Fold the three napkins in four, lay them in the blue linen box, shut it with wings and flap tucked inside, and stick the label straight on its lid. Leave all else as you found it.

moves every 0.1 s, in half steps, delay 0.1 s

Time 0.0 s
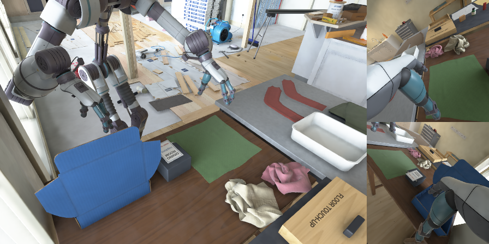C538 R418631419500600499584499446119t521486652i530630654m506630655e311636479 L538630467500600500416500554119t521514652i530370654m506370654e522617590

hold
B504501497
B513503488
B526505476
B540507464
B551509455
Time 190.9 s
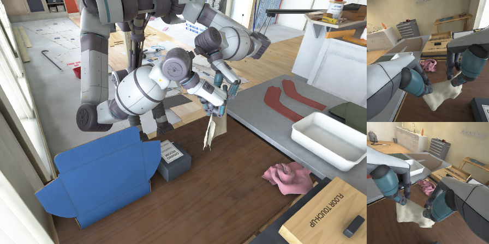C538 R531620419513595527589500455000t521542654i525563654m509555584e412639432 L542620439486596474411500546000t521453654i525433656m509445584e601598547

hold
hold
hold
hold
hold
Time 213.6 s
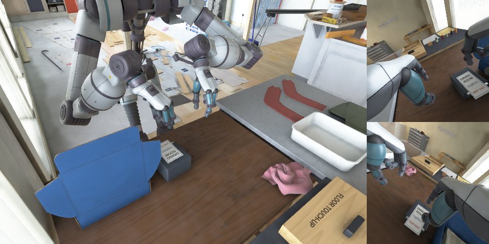C538 R486628415512599505575494434018t521531653i523585655m509555593e380652457 L524628438490598485445507583030t521477653i522407655m509446593e594610546

R584522500500488502500 L571510530500504498500e529468582
R585526496499488504500 L570512528500506498500e525470581
R588532493499488504500 L568514525500506498500e522470577
R589530489500488502500 L567514523502506498500e519468570
R587532487500486502500 L565514521502504498500e516468565
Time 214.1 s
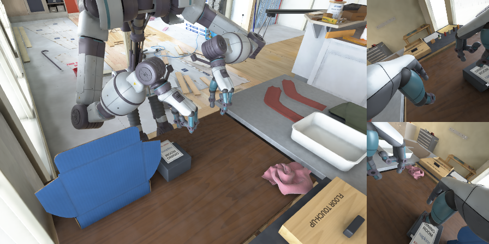C538 R507635414507600506582497443018t521531653i523585655m509555593e396652452 L541631445492599487449507586030t521477653i522407655m509446593e601603566

R582532483500488502500 L562514518500504498500
R580530483500488502500 L556512515500506498500
R575530484498488502500 L552512514500506498500
R575528486498488502500 L549512511500506498500
R571530485499490504500 L547512509500504498500
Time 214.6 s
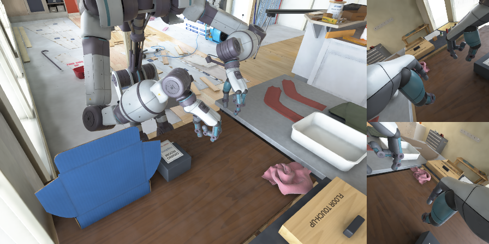C538 R528642410504600507588500452018t521532653i523585655m509555593e411650447 L556634449493599489454507588030t521477653i522407655m509446593e604596580

R569528485499490504500 L544512506500504498500
R566528482499492504500 L542512505500504498500
R563528483497490503500 L540514505500504500500
R562528481499492504500 L540512503498504500500
R564528481499490504500 L538512502498504500500
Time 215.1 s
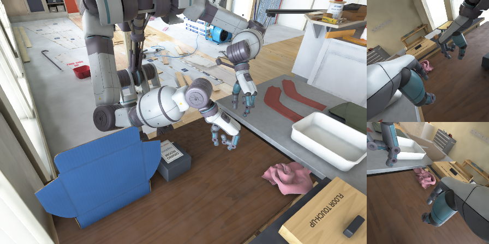C538 R545650406499600506592504460018t521532653i523585655m509555593e425646443 L567637451494599489457507590030t521477653i522407655m509446593e605592587

R562528479499492504500e540468468 L538512502500504498500
R560530479497492503500e535462463 L537512500500504500500
R557530476497492503500e533460462 L533512497498504500500
R558528478499492504500e535456463 L531512497498504500500
R556528478499492504500e540458468 L531514497500504498500
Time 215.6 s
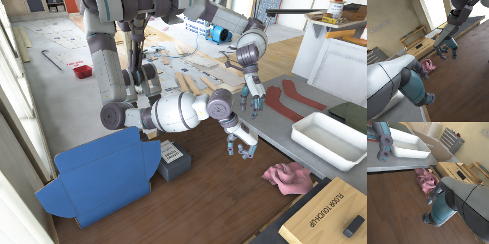C538 R560657401493600505594508467018t521531653i523585655m509555593e436638436 L576640451494599489461508592030t521477653i522407655m509446593e606589592

R555528475499492504500 L532512495500504498500
R555532475500492502500 L530514494500504500500
R553530473500492502500 L528512492498504500500
R553530473499492504500 L526512492498504500500e502492498
R549528474499492504500 L523512491498504500500
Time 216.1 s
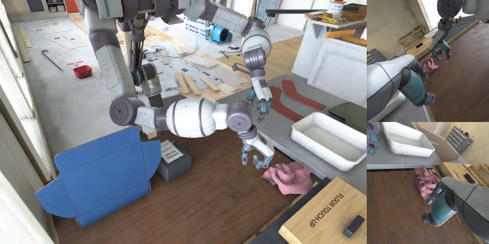C538 R574664394488599504596512474018t521531653i523585655m509555593e449629432 L584643449494599489464508593030t521477653i522407655m509446593e606589592

R531518482498494502500 L514508493
R512508492 L505504497
hold
hold
hold
